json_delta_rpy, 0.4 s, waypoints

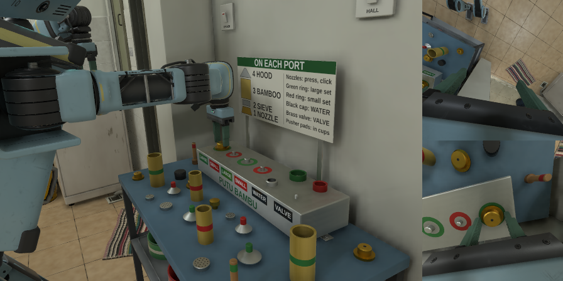R 642 -84 113, 0 0 -100, 24 97 0, 51. L 363 300 347, 0 1 -100, 0 100 1, 110. Base. Camera -90 -898 463, 61 73 -30, 75 -66 -7

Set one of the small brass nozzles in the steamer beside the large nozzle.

{"right": {"position": {"x": -59.6, "y": 45.0, "z": 34.5}, "grip": 0.35}, "left": {"position": {"x": -0.2, "y": -0.1, "z": -0.2}}, "base": {"forward": -0.1, "left": -0.1, "turn_left": 0.0}}
